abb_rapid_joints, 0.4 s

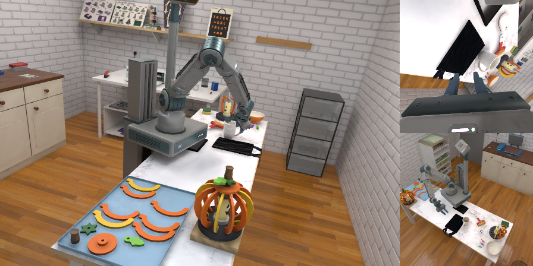R joints 28 40 58 132 17 27 -51, 344 260 170, -27 59 -76, -77 34 54, 33. Torso joints 567. Base. Camera 893 -1174 738, -45 81 -38, 85 52 11
MoveAbsJ [27.6,39.9,57.6,131.7,17.2,26.6,-50.7], vmax, fine, tool0;
g_MoveTo 33.0;
Set_torso [566.9];
Set_base [0.0,0.0,0.0];

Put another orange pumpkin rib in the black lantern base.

MoveAbsJ [35.6,33.8,49.9,132.2,13.3,37.9,-48.9], vmax, fine, tool0;
Set_base [0.1,0.0,0.0];
